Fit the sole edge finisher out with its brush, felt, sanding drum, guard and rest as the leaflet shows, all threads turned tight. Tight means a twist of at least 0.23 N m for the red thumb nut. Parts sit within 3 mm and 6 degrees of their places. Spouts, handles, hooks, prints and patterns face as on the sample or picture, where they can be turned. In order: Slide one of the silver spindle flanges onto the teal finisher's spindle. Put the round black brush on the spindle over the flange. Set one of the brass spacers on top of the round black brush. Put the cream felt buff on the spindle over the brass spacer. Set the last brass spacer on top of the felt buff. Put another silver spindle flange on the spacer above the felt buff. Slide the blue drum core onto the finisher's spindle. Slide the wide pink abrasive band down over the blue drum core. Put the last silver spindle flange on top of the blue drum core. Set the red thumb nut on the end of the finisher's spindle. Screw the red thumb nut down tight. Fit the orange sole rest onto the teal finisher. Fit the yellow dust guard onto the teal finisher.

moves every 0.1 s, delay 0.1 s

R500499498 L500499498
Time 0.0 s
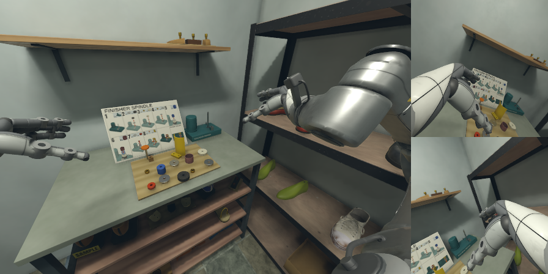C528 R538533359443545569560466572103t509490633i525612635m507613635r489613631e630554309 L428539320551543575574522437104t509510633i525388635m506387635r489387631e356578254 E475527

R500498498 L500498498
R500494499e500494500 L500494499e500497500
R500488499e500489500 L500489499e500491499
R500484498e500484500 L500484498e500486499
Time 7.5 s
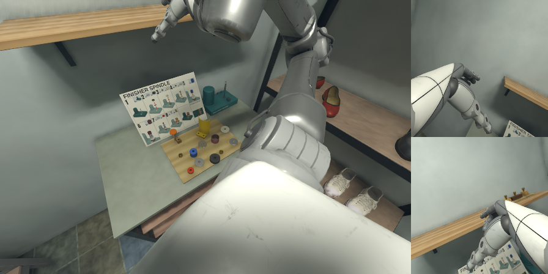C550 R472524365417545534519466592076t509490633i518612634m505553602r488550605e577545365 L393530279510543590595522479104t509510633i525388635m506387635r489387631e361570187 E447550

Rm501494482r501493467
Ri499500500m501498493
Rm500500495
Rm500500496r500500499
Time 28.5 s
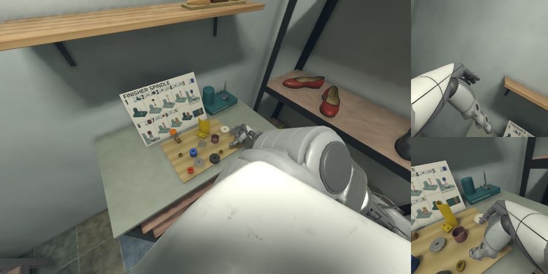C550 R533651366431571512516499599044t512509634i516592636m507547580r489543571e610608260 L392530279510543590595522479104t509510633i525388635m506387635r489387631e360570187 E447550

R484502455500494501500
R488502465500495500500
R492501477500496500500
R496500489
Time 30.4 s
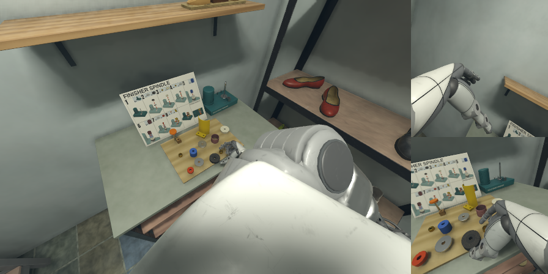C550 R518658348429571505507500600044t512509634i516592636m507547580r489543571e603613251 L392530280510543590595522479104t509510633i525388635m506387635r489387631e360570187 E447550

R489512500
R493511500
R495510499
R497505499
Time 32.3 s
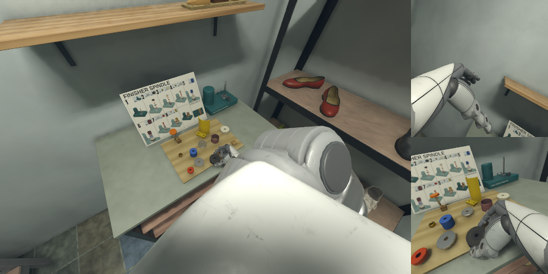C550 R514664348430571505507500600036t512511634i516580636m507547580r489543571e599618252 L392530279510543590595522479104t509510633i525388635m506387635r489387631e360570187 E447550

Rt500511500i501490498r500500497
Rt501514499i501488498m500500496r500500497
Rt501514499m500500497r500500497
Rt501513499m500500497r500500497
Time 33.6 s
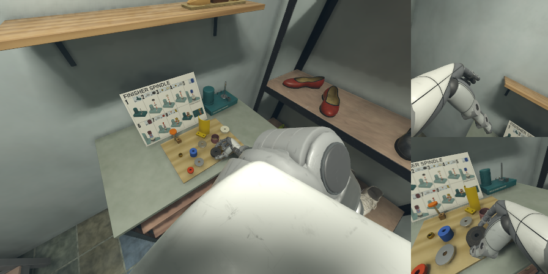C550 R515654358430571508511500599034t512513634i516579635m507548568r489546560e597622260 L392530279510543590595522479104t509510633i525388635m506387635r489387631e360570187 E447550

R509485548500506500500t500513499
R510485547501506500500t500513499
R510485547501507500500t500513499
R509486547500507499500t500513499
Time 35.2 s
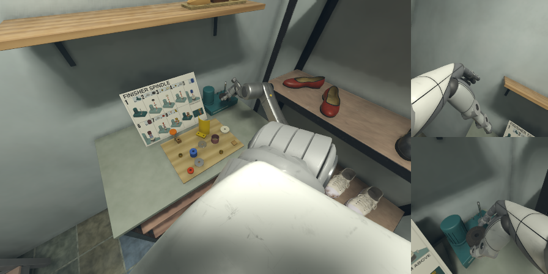C550 R532629443437571532546500589035t512513634i516579635m507549567r489547560e582619328 L393530279510543590595522479104t509510633i525388635m506387635r489387631e360570187 E447550

R509485547501507499500t499513499e482482537
R509485546501507499500t499513499e481480536
R508486542501507499500t499513499e481480533
R506489535500506499500t500513499e482482528
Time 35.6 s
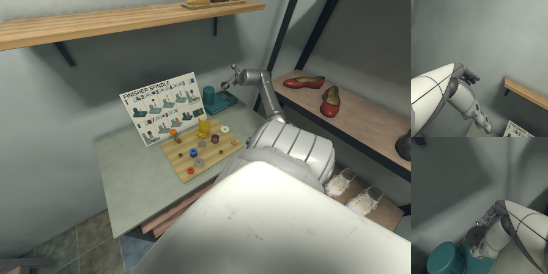C550 R536622464440570538554500584035t512513634i517579636m507549567r489547560e575611344 L393530279510543590595522479104t509510633i525388635m506387635r489387631e360570186 E447550

R504497523t500513499
R502505512501502499500t500513499
R502506504t500513499
R501502499t500513499
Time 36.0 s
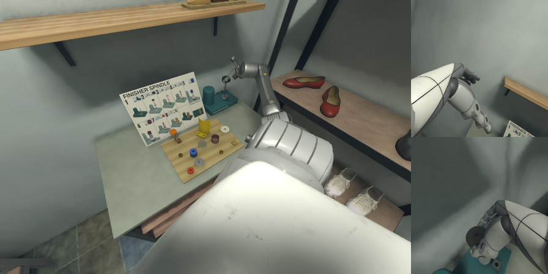C551 R538622474442571540557500582035t512513634i517579636m507549567r489547560e571608349 L393530279510543590595522479104t509510633i525388635m506387635r489387631e361570186 E447550

Rt500513499
Rt500513499
Rt500513499
Rt500513499
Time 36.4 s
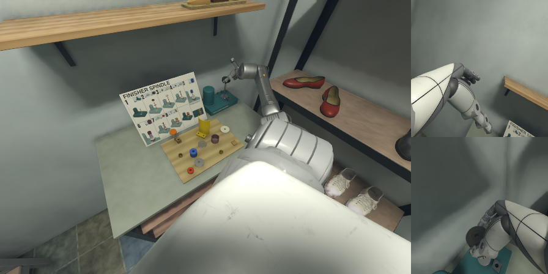C550 R538623474443571541558499582035t512513634i517579636m507549567r489547560e571608348 L393530279510543590595522479104t509510633i525388635m506387635r489387631e360570186 E447550

Rt500513499
R500498498t500513499
Rt500513499
R500498498t500513499
Rt500513499
Rt500513499
R500499499t500513499
R500502500t500513499
R500504500t500513499
R500506499t500513499
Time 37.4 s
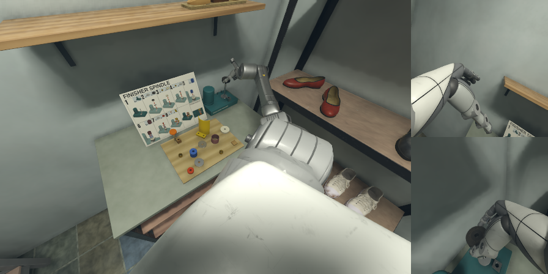C550 R538624474443571541558500582035t512513634i517579636m507549567r489547560e571608349 L393530279510543590595522479104t509510633i525388635m506387635r489387631e360570186 E447550

R500510499t500513499
R501515498t500512499
R501521499t500512499e492508497
R500528499t500512499e490510497
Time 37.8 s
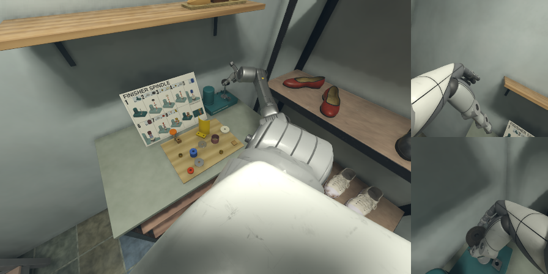C550 R538630474442571541558500582035t512512634i517578636m507549567r489547560e570610348 L393530279510543590595522479104t509510633i525388635m506387635r489387631e361570186 E447550

R500532499t500512499e490510497
R500532499t500514499e491509498
R500529499t500513499e491507499
R500524499t501513499e492505499
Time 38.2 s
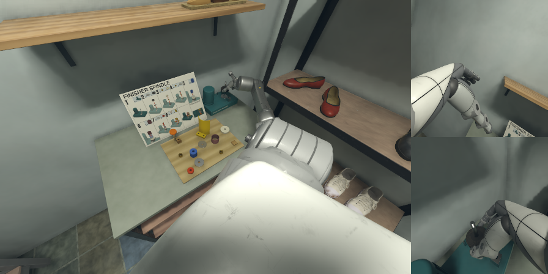C550 R538644474442571541557500582035t512512634i517578636m507549567r489547560e566614346 L393530279510543590595522479104t509510633i525388635m506387635r489387631e360570186 E447550

R500519498t501513499e493504500
R500514498t501513499
R500507499t501513499
Rt501513499
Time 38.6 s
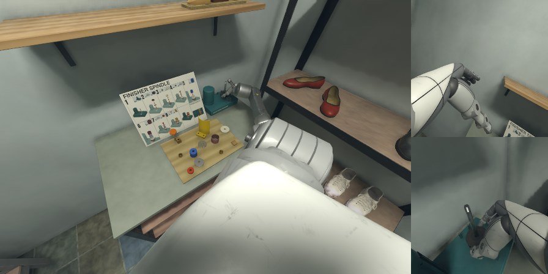C551 R538652474442571541558500582035t512512634i517578636m507549567r489547560e565615346 L393530279510543590595522479104t509510633i525388635m506387635r489387631e360570186 E447550

Rt501513499
Rt501513499
R500499499t501513499
Rt501512499i500492499
Rt499505501i499502502m500500502
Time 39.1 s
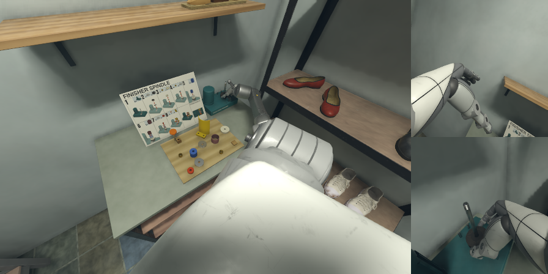C550 R538652474442571541558500582035t512512634i517578636m507549567r489547560e564615346 L393530279510543590595522479104t509510633i525388635m506387635r489387631e360570186 E447550

Rt498495502i499514502m500499506r500498503
Rt497485500i500529499m500501508r500497507
Rt497484499i500530497m500499510r500499507
Rt498485498r500499506
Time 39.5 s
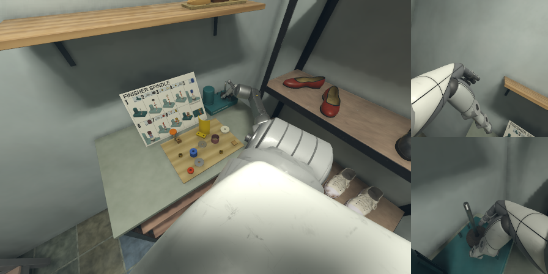C550 R538652474443571541558500582054t511503635i516599637m507548574r489544565e564615346 L393530279510543590595522479104t509510633i525388635m506387635r489387631e361570186 E447550

Rt499490498r500499505
Rm500500502
Rm500500501
R501493498t501504500i501497501
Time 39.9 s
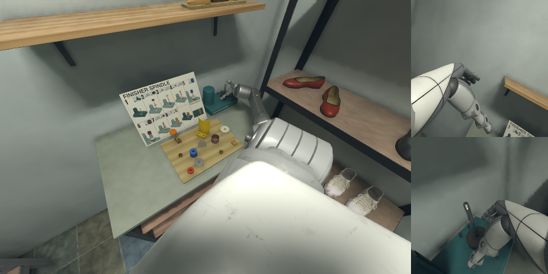C550 R538652474443571541558499582073t509490633i516612634m507547580r489543571e564615346 L393530279510543590595522479104t509510633i525388635m506387635r489387631e360570186 E447550

R501483497t501508501i500493501
R504477487500499499500t502511501i500490501
R508478471499496498500t502511500i500490500e522506480
R511486458499494498500t502510499i500490500e529510470
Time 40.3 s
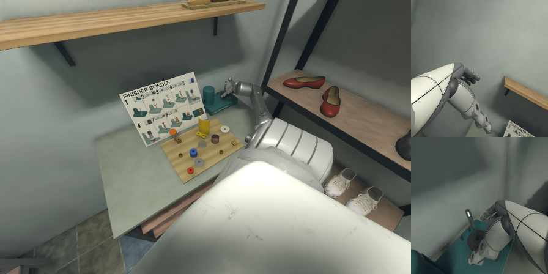C551 R539646470443572540557499582059t510500634i516603636m507547580r489543571e571616341 L393530279510543590595522479104t509510633i525388635m506387635r489387631e361570186 E447550

R514495451499493497500t502510496i500490497e532511464
R514502447498493497500t502510492i500490493e532510461
R514504447498493497500t503510490i500490490e532507460
R514505446498492497500t502510492i500490491e531504459
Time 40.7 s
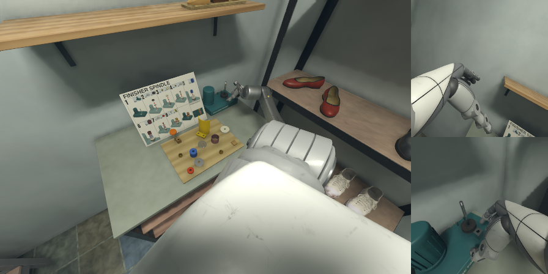C550 R544645449443575534549498587038t513514628i516589631m507547580r489543571e585621324 L393530279510543590595522479104t509510633i525388635m506387635r489387631e360570187 E447550

R513505447498492497500t502510496i501490495e529501459
R511505446498492497500t501508498i500494498e526499458
R508505445498492497500e524498458
R504504445498492497500i500497500e521496458
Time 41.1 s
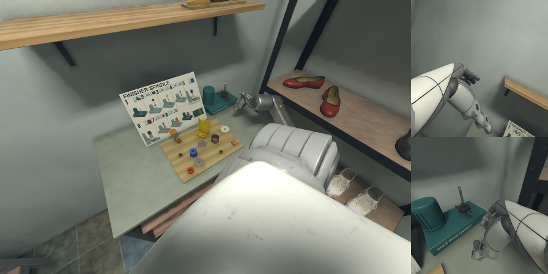C550 R549647426445579526539497592022t515525622i517578624m507547580r489543571e596621305 L393530279510543590595522479104t509510633i525388635m506387635r489387631e360570187 E447550

R500504445498492497500t498493504i500496499m500500499r500500499e518496459
R496505445498492497500t498492501i500499500m500499500r501500500
R491505445498492497500t499497499i500499500m500499500
R488504446498492497500t501502497m500500501r500500501e509496462
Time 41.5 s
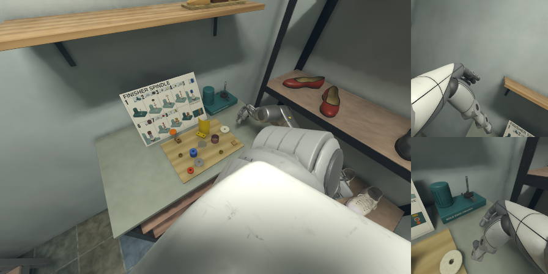C550 R548650403447583518529498596025t514519624i517576623m507547580r489543571e603619287 L392530279510543590595522479104t509510633i525388635m506387635r489387631e360570187 E447550

R485505446498492497500t501504499
R483505447498493497500t501505500
R483505447498493497500t500502500i500497499m500500499r500500499
R484504449498492497500t500505499i501494498m500500497r500500497e502495467
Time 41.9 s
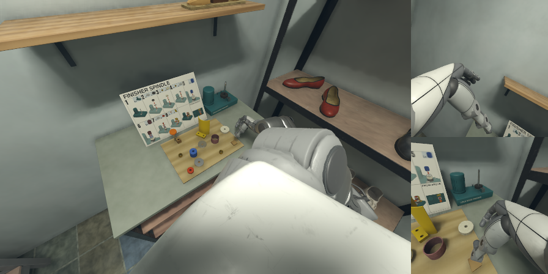C550 R541652380450586511520498598021t515524622i517575624m507547581r489543572e605617271 L392530279510543590595522479104t509510633i525388635m506387635r489387631e360570187 E447550

R484504450498492497500t500502500i500501500m500500499r500500499
R487504458499494498500m500500501r500500501
R490503470499496499500i499504501
R494501482499497499500
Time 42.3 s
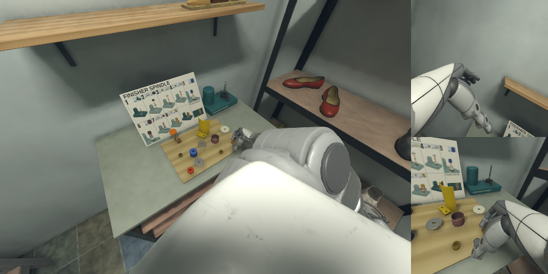C550 R535654361453588506510499599018t516526622i517575623m507547580r489543571e604615259 L392530279510543590595522479104t509510633i525388635m506387635r489387631e360570187 E447550

R498500492
hold
hold
hold
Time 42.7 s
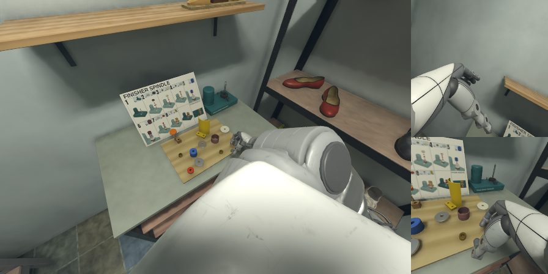C550 R534654358453588504509500600019t516526622i517575623m507547580r489543571e604615258 L392530279510543590595522479104t509510633i525388635m506387635r489387631e360570187 E447550

hold
hold
R501500500
hold
hold
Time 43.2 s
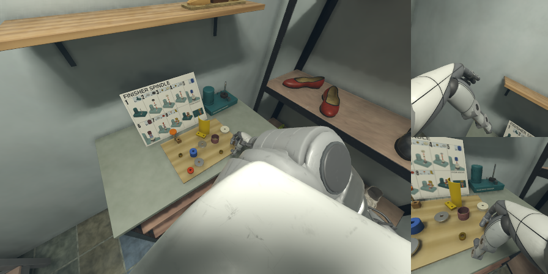C550 R534655358453588504508500600019t516526622i517575623m507547580r489543571e605615258 L392530279510543590595522479104t509510633i525388635m506387635r489387631e360570187 E447550

hold
R493506500
R485512500
R480516501
R479518501
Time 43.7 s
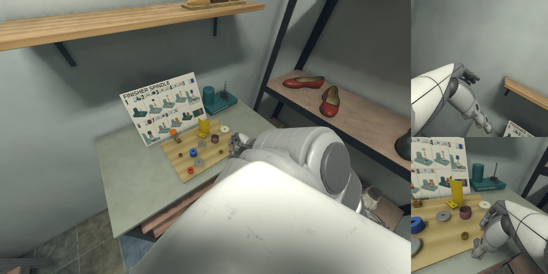C550 R529658358453588504508500600019t516526622i517575623m507547580r489543571e600620260 L392530279510543590595522479104t509510633i525388635m506387635r489387631e360570187 E447550

R483516501e483516502
R489512500e487512500
R493510500e491508500
R494509499e493506500
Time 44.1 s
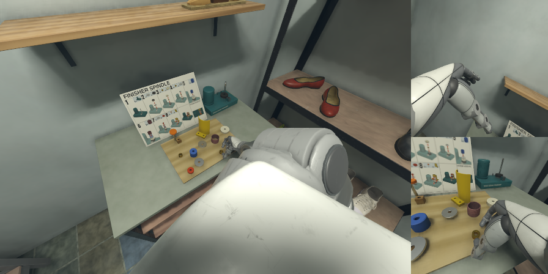C550 R523665359453588504509500600019t516526622i517575623m507547580r489543571e594625260 L392530279510543590595522479104t509510633i525388635m506387635r489387631e361570187 E447550

R497506499e495504500
Re498502500
hold
hold
hold
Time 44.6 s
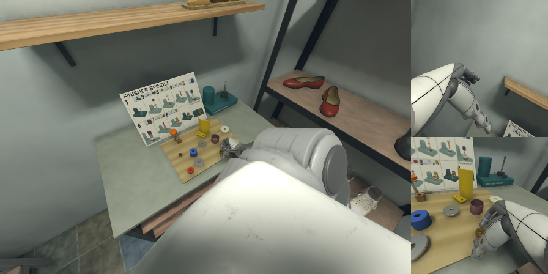C550 R521667359453588504508500600018t516526622i517575623m507547580r489543571e593626260 L392530279510543590595522479104t509510633i525388635m506387635r489387631e360570187 E447550

hold
R502500500
hold
R501500500
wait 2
Rt500503500i500497500
Rt501505500i501495500
hold
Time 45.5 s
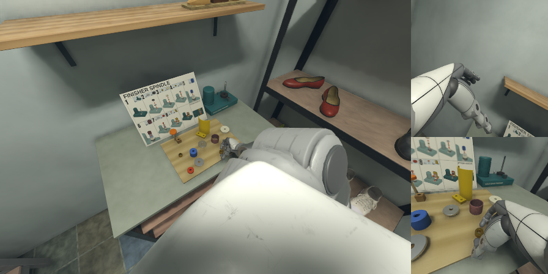C550 R521667359453588504509500600015t516528622i517573623m507547580r489543571e594626260 L392530279510543590595522479104t509510633i525388635m506387635r489387631e360570187 E447550

Rt501505500i501495500
Rt500504500i500495500
Rt501504500i500495500
Rt500504500i500495500
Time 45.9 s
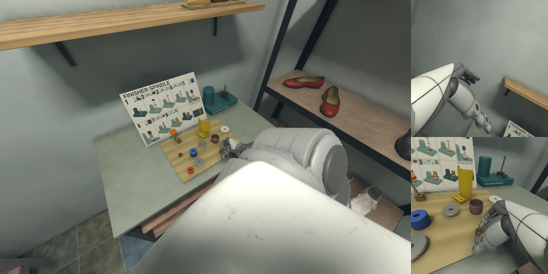C550 R521667359453588504508500600008t517533622i518568624m507547580r489543571e593626260 L392530279510543590595522479104t509510633i525388635m506387635r489387631e360570187 E447550

Rt500502499i500498499m500500499
Rt500504499i501496498m500500497r500500497
Rt500505498i501495497m500500496
Rt500504499i501496498r500500497
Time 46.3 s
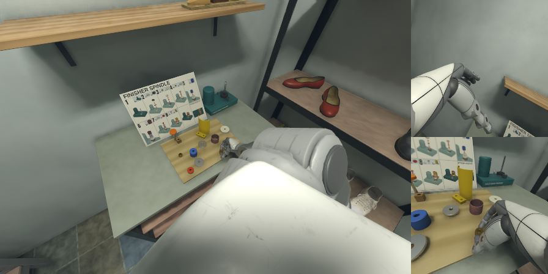C550 R521667359453588504508500600007t517534622i518567623m507547578r489543569e593626260 L392530279510543590595522479104t509510633i525388635m506387635r489387631e360570187 E447550

Rt500503499i500498499m500500497r500500497
Rm500500497r500500497
Rr500501498
Rr500501498
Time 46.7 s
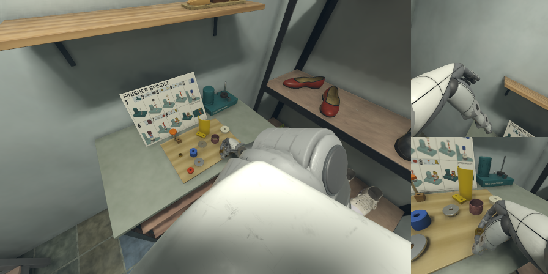C550 R521667359453588504508500600007t517534622i518568623m507547574r489544565e593626260 L392530279510543590595522479104t509510633i525388635m506387635r489387631e360570187 E447550

hold
hold
hold
R500499499
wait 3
R501490501
R501480505
